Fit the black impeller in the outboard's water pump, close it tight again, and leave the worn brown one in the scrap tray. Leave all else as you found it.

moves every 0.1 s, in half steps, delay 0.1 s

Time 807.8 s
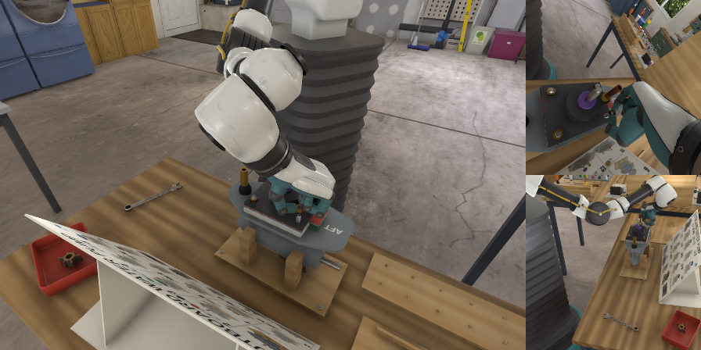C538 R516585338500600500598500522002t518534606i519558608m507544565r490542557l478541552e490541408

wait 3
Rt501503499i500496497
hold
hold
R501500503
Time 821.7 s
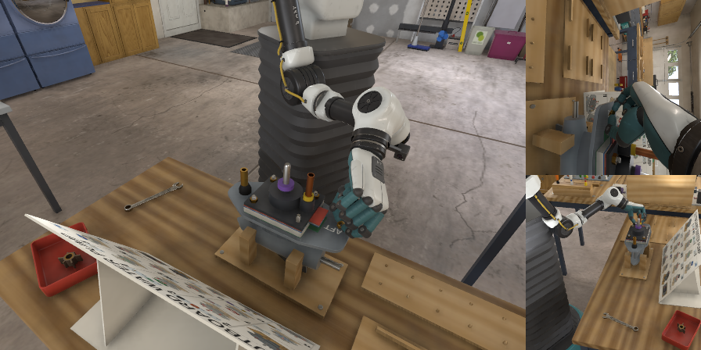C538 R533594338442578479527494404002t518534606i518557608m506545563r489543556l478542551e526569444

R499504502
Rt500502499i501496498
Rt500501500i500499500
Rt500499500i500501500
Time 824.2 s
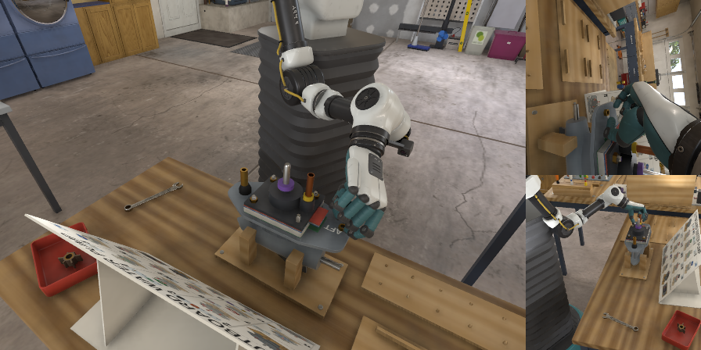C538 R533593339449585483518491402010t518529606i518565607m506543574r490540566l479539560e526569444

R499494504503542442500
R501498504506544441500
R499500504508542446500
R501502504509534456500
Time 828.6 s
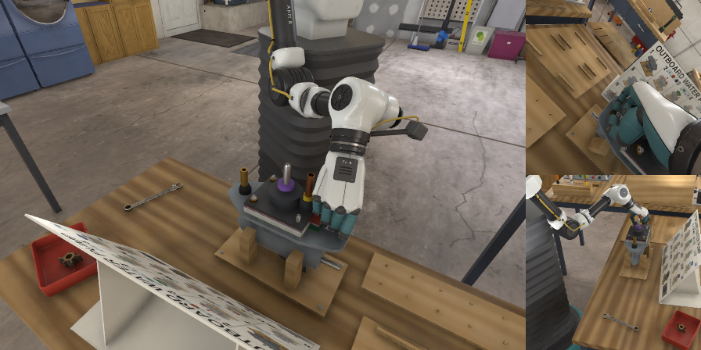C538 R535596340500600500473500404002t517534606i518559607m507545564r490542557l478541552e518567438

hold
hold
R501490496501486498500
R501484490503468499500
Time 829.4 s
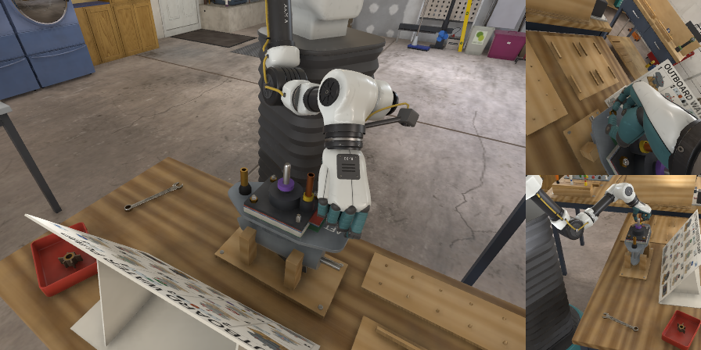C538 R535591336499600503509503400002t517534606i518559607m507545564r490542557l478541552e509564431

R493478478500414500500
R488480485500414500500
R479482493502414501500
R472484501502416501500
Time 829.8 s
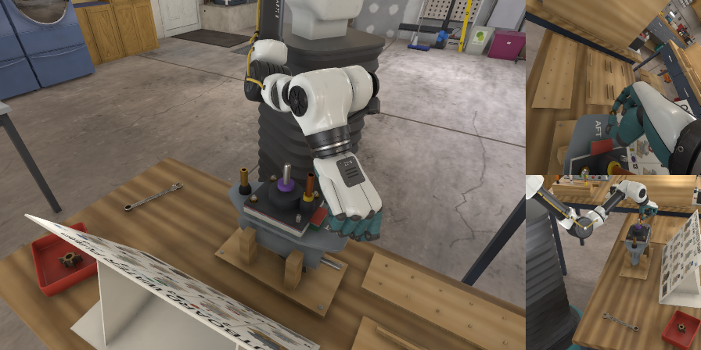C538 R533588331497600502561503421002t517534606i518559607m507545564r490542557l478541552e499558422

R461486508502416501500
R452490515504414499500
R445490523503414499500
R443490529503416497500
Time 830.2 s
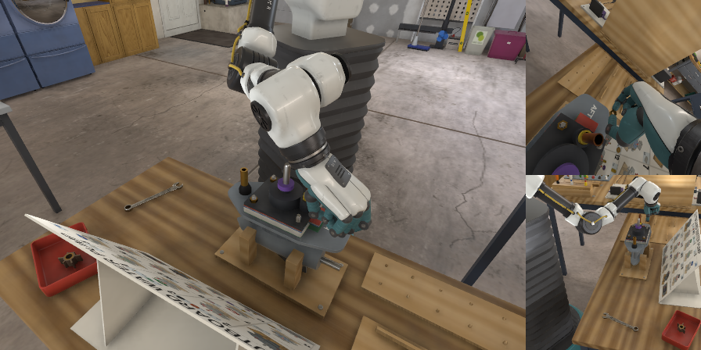C538 R525587333495600502593505465002t517534606i518559607m507545564r490542557l478541552e491549414

R449492531500424494500
R459492528501434492500
R474500521500454494500
R487508513499474496500
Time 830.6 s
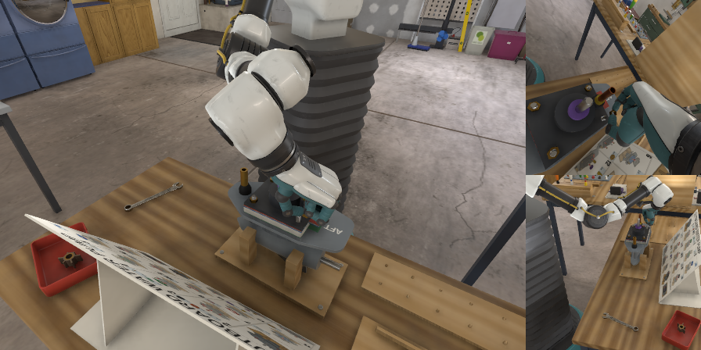C538 R516586337499600501599501512002t517534606i518559607m507545564r490542557l478541552e489542409

R497508508
hold
hold
hold
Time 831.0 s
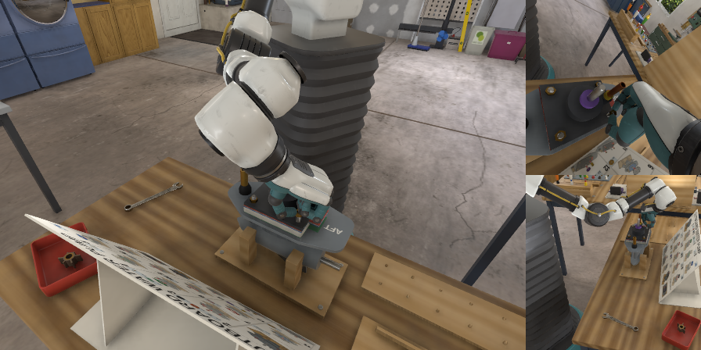C538 R515587338500600500598500519002t517534606i518559607m507545564r490542557l478541552e489542409

hold
hold
Rt502503499i501496498
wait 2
R501498504
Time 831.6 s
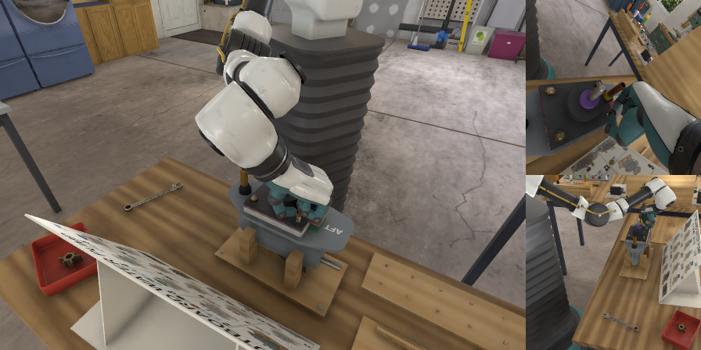C538 R515588338500600500598500519002t519534606i519558607m507545564r490542557l478541552e489542409

R501500504
hold
R501500503
R501500503
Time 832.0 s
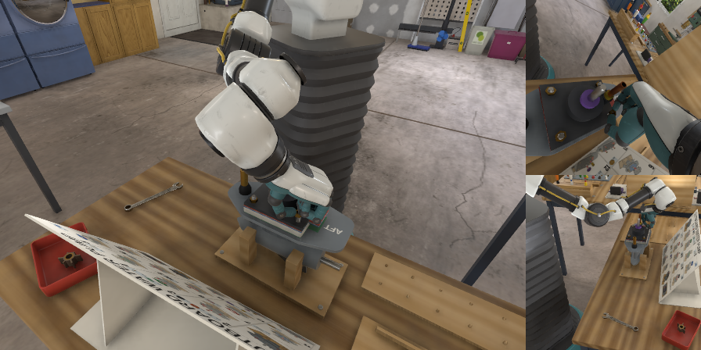C538 R515588338500600500598500519002t519534606i519558607m507545564r490542557l478541552e490542409

R501500503
R501500504
R501500504
hold
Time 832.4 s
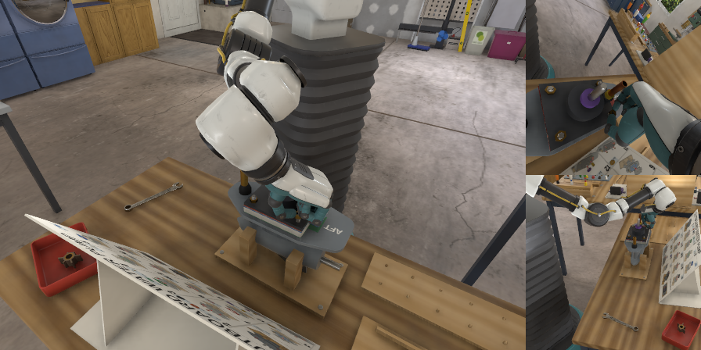C538 R515589338500600500598500519002t519534606i519558607m507545564r490542557l478541552e490542409

hold
hold
R501498504
R501500504t499504499
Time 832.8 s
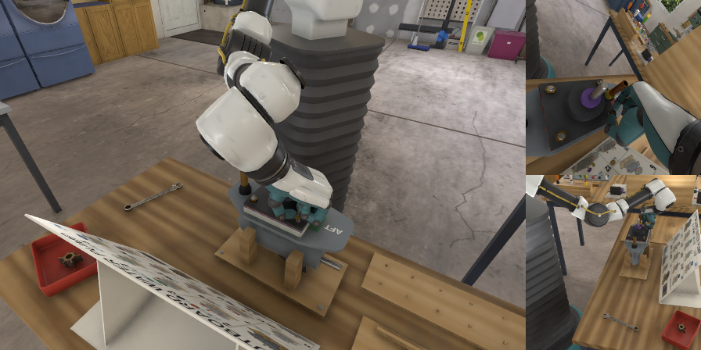C538 R515589338500600500598500519002t519534606i519558607m507545564r490542557l478541552e490542409

hold
R501500504
R501500504
hold
hold
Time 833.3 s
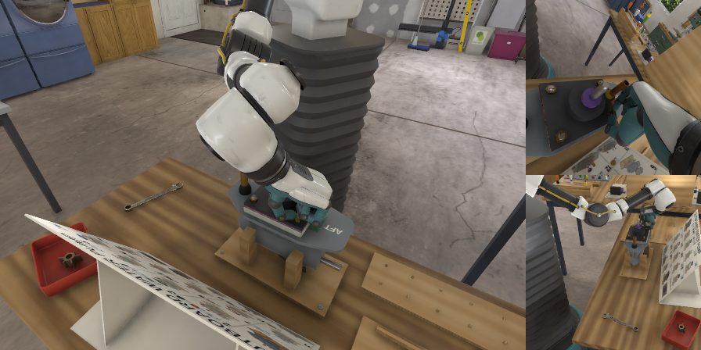C538 R515590338500600500598500519002t518534606i518558607m507545564r490542557l478541552e490542409

Rt500502499i500498499
Rt501500500i500499500
Rt500498500i500502500
Rt500496501i500504500
hold
Rt500498500i500503500m500500501
Ri499502500m500499505r500499504l500499504
Rt499500499m500499507l500499503
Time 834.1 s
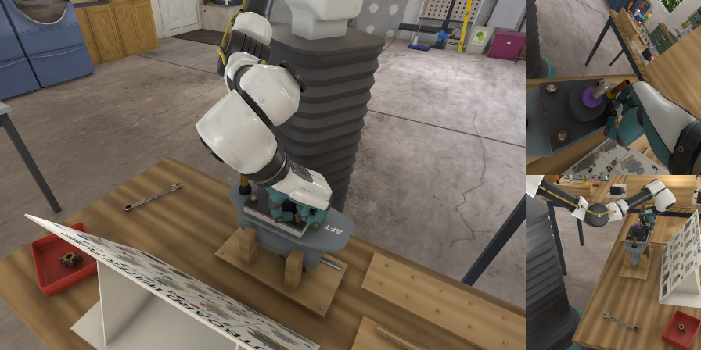C538 R515590338500600500598500519008t518530607i518563607m507545565r490542557l478541552e490543409

Rt499500500m500499507l500500503
Rr500500502l501498503
Rr500500502
Rm500500502r500500502l501499503
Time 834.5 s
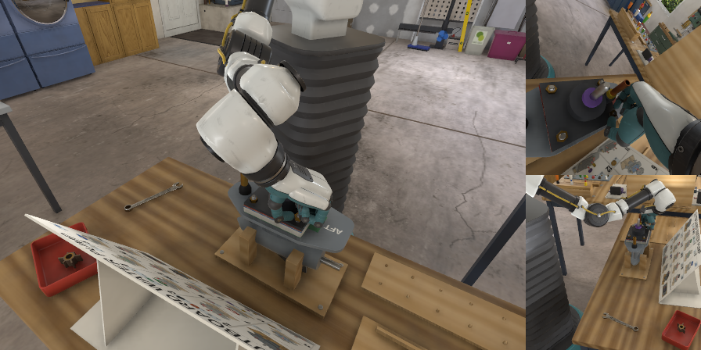C538 R515590338500600500598500519008t518530606i518564607m507543573r490541562l478539557e490543409

Rr500500502
R501496503500496500500t500505500i501496501r500499503
R499498502500484500500l500500501
R501500503500472500500i500495500
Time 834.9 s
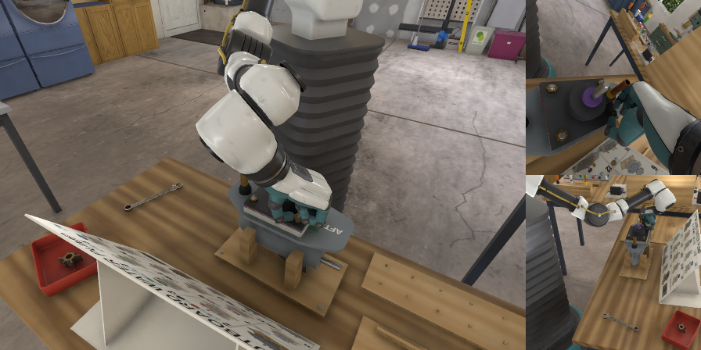C538 R515590338500600501598500522003t518534607i518561608m507543574r490541565l479539559e491542408

Rt500497500i500495500
R501498503500496500500t500500498i500497498
R499498502499532502500t501507495i502492495m500500497r500500498l500501498
R495498502499566502500t501514493i502489493r500500497l501500497
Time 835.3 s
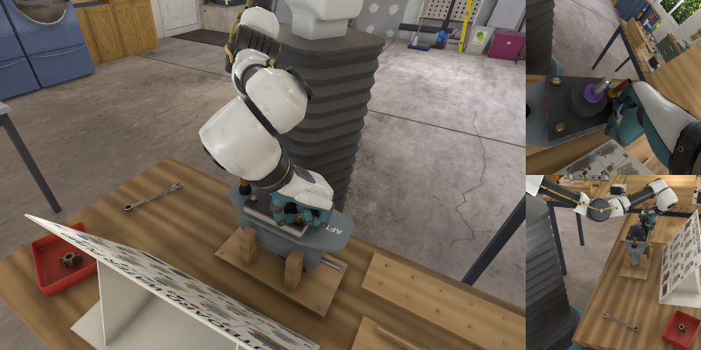C538 R515591338500600501597500525002t518534605i519558607m507543574r490540565l478539559e493541407

R495496502497590501500t501514493i502488493m500500497r500500497l501500497
R496494505498602499500t502514494i503487493m500500497r500500497l501501497
R499494504499592497500t501508496i501492496m500500499r500500499l500500499
R501494504499560497500t500501499i500498499m500500501r500500501l500500501
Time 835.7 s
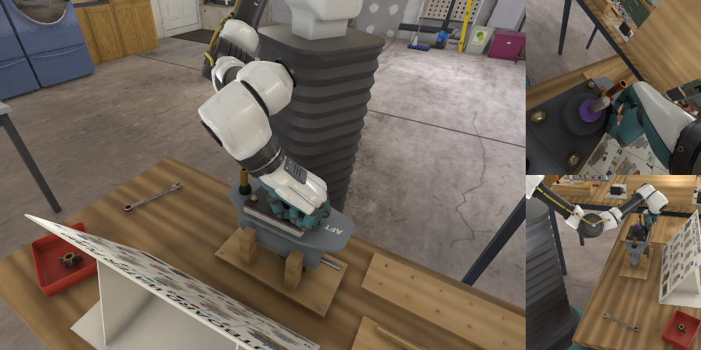C538 R515591338499600500596501472000t517536605i518558607m507543570r490540562l479540556e480548418

R501496503501512498500t501497501i500501500m500500502r500500502
R502496501500456500500t501496501i500503500
R502496501500416500500i500502499l500500501
R504496501498400499500t500499499
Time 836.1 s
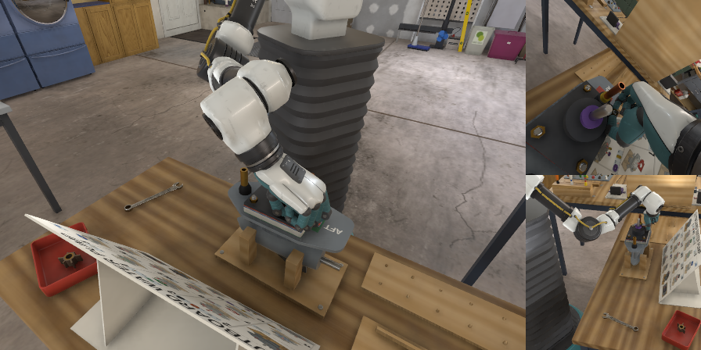C538 R515591338500600500598500481006t518532606i518561607m507543572r490540564l479540557e480548418

R504496501500404500500t500501499i500501500m499500503r500500503l500500502
R505494504500424500500t500505501
R504494506500456500500t500504501
Rt500502501
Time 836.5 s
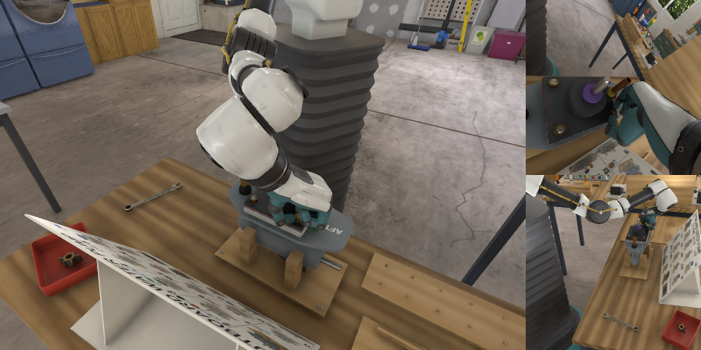C538 R515591338500600501596500529004t517534606i518563607m506543574r490540566l479539559e493541407

R500496506t500502498i500497499m500501499r500500499
R499496504499524502500t501507495i501492496m500500497r500500497l500500498
R499498502499556502500t502512492i502487493
R499496504499584502500t501508496i501492497m500500497r500500497l501500497
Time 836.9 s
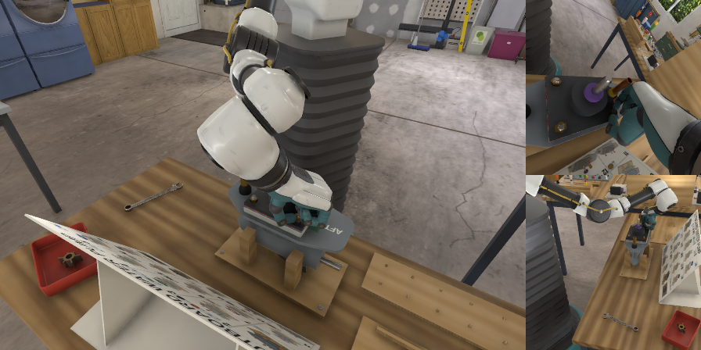C538 R515591338500600500597500524001t517536605i518560606m506543572r490540564l478540558e493540407

R499494504498598499500t501504499i501496500m500500497r500500497
R499494504499600497500i500497499
R501496504499574497500t500502499i500498499m500500501r500500501l500500501
R503496503501534498500t500499499i500500498
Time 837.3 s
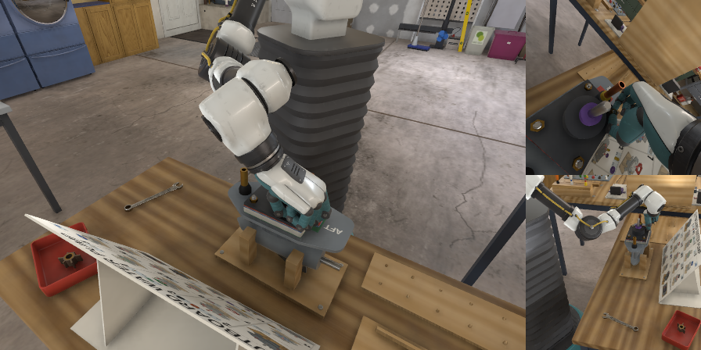C538 R515591338500600500592500460001t517536606i518560607m506543569r490540562l479540556e476550423

R504496501500476500500t500498499i500501499m500500502
R502498501499430502500
R502496501499404502500
R504496501500400500500
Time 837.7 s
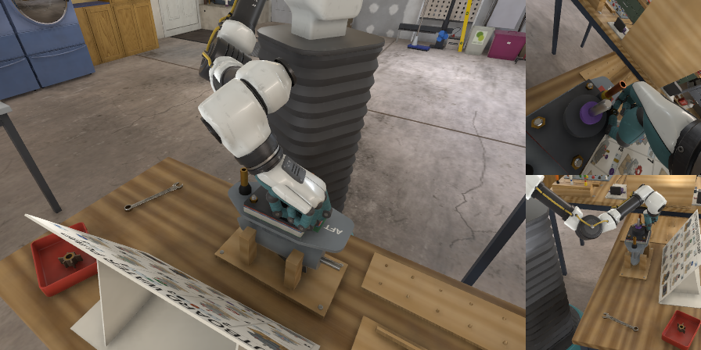C538 R515591338499600500600501491004t517534605i518561606m506543571r490540563l479540557e482547416

R506494502501414498500t500503502i499502502m500501503r500500503l500499503
R504494506501442498500
R502494505500472500500t500502500i500498500l500500501
R502496507499494502500t501508495i502491496m500500498r500501498l500501498
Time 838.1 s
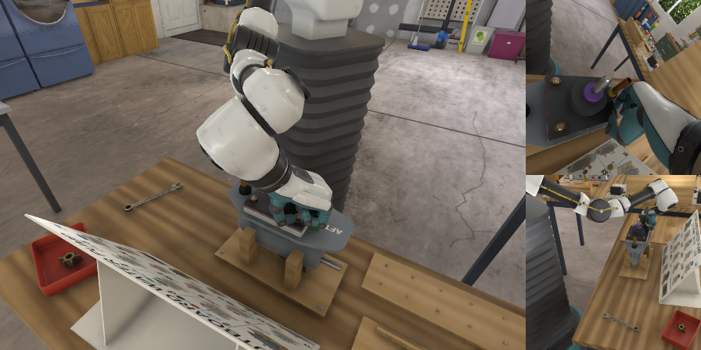C538 R515590338501600501595499532004t517534607i518563608m506544574r490540566l479539559e494539406

R501498504499512502500t502513492i503486493m500500497r500500497l501500497
R499498504499544502500t502514492i502488493m500500497l501501497
R499496502499574502500t502514493i502489494m500500497r499500497
R499496504500594500500t502510496i501492497m500500497l500500498
